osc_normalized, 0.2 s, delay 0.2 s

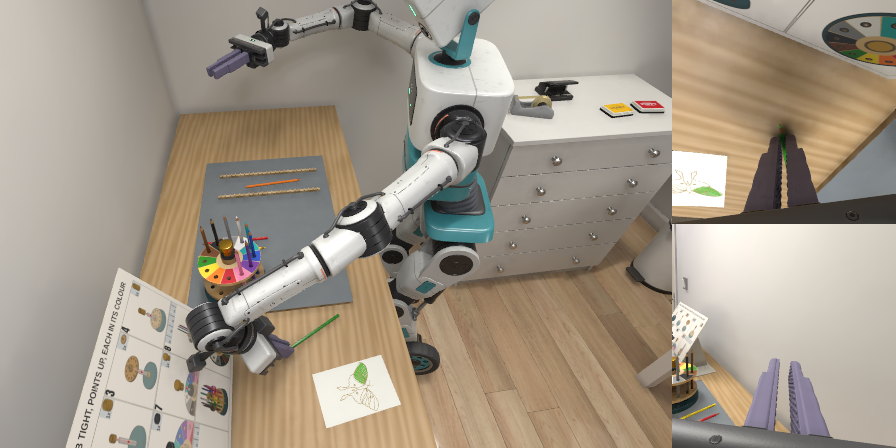R 671 -14 1181, 50 86 -10, 87 -50 1, 13. L 384 581 856, -34 -34 -88, 70 -71 0, 7. Base. Camera 248 961 1640, 6 -70 -71, -99 -11 2

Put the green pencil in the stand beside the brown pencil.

[0.000, 0.000, 0.000, 0.000, 0.000, 0.000, 0.80, 0.016, -0.011, 0.116, 0.030, -0.033, -0.035, 1.00, 0.000, 0.000, 0.000]
